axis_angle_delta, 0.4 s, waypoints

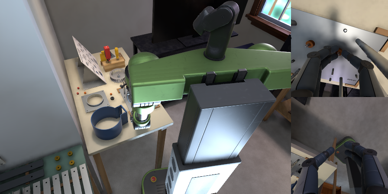R 481 -179 941, 0 0 -100, -56 -83 0, 24, tips 0 -21 146, 12 20 147, -12 20 147. L 610 253 826, -3 -1 -100, 90 44 -3, 7, tips 0 13 145, 12 -10 146, -12 -10 146. Base. Camera -462 300 1867, 70 -11 -71, -14 -99 1

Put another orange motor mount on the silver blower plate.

right position: 0.0 0.0 0.0; rotation: -0.33 -0.03 0.94 0.4; gripper: 2.5; thumb: 0.0 0.0 0.0; index: 0.0 0.0 0.0; middle: 0.0 0.0 0.0
left position: 0.0 0.0 -0.6; rotation: 0.30 -0.94 -0.16 0.1; gripper: 0.0; thumb: 0.0 -0.8 -0.3; index: 0.0 0.7 -0.3; middle: 0.0 0.7 -0.3
